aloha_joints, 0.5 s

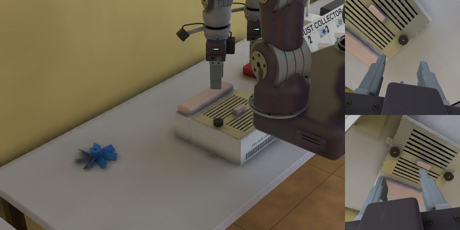R joints -24 6 23 125 0 26 168, 312 -74 226, 1 1 -100, -59 81 0, 56. L joints -21 3 25 125 0 27 -124, 313 93 229, 1 -1 -100, -58 82 -1, 56. Torso joints 772. Base. Camera -544 1143 924, 60 -62 -51, -73 -68 -4
[-0.362, 0.050, 0.439, 2.177, 0.003, 0.466, -2.168, 0.60, -0.426, 0.099, 0.397, 2.181, 0.003, 0.454, 2.932, 0.60, 0.772, 0.000, 0.000, 0.000]

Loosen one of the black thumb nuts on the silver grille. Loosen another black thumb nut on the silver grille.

[-0.361, 0.053, 0.444, 2.177, 0.003, 0.458, -2.169, 0.60, -0.427, 0.107, 0.395, 2.183, 0.003, 0.447, 2.933, 0.60, 0.731, 0.000, 0.000, 0.000]
